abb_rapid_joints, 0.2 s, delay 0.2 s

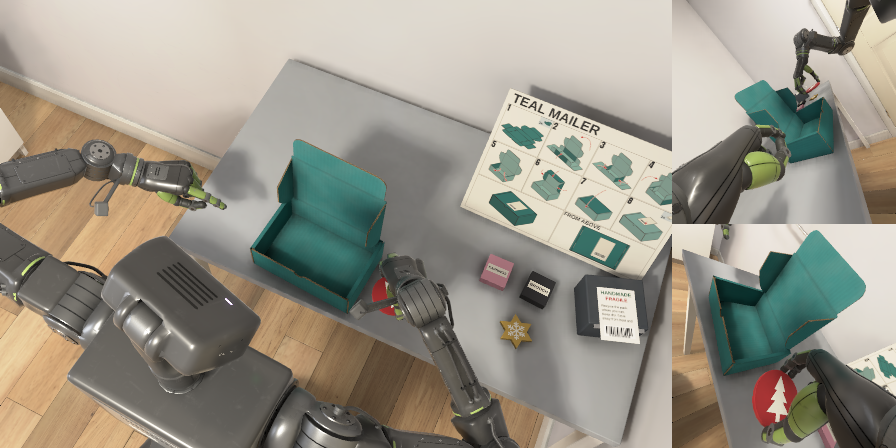R joints 35 52 -26 135 62 -88 17, 389 -183 928, 3 -4 -100, 78 63 -1, 77, tips 14 0 125, 24 92 125, 6 92 125, -10 43 56, -22 42 51. L joints 1 94 -22 115 162 -38 -93, 374 265 917, 18 -44 -88, -36 80 -47, 0, tips 33 -78 95, 29 -110 122, 5 -40 64, -10 -38 59, -22 -37 55. Torso joints 374. Base. Camera -119 -309 2136, 43 22 -88, 47 -88 1
T_ROB_R: MoveAbsJ [34.8,51.6,-25.7,134.6,61.6,-87.9,16.6], vmax, fine, tool0;
T_ROB_R: g_MoveTo 77.0;
T_ROB_R: Set_thumb [14.3,-0.3,125.0];
T_ROB_R: Set_index [24.0,91.8,125.3];
T_ROB_R: Set_middle [6.1,91.6,125.3];
T_ROB_R: Set_ring [-9.8,42.9,55.5];
T_ROB_R: Set_little [-21.7,41.8,50.7];
T_ROB_L: MoveAbsJ [0.8,94.4,-22.4,114.7,161.6,-38.1,-93.0], vmax, fine, tool0;
T_ROB_L: g_MoveTo 0.0;
T_ROB_L: Set_thumb [32.8,-78.3,94.8];
T_ROB_L: Set_index [28.9,-109.8,121.5];
T_ROB_L: Set_middle [5.5,-40.1,64.1];
T_ROB_L: Set_ring [-9.8,-37.8,59.1];
T_ROB_L: Set_little [-22.1,-37.3,54.7];
Set_torso [373.9];
Set_base [0.0,0.0,0.0];

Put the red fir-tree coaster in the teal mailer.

T_ROB_R: MoveAbsJ [40.7,39.1,-37.5,137.4,56.0,-92.8,18.9], vmax, fine, tool0;
T_ROB_R: g_MoveTo 62.4;
T_ROB_R: Set_thumb [15.4,10.8,125.9];
T_ROB_R: Set_index [23.1,86.1,126.1];
T_ROB_R: Set_middle [6.2,86.9,124.9];
T_ROB_R: Set_ring [-10.1,42.3,56.0];
T_ROB_R: Set_little [-21.3,41.8,50.8];
T_ROB_L: Set_thumb [32.5,-78.2,95.4];
T_ROB_L: Set_index [28.3,-109.8,121.6];
T_ROB_L: Set_middle [5.5,-40.1,64.0];
T_ROB_L: Set_ring [-9.7,-37.5,59.2];
T_ROB_L: Set_little [-21.7,-37.6,55.0];
Set_base [0.1,-0.1,0.0];
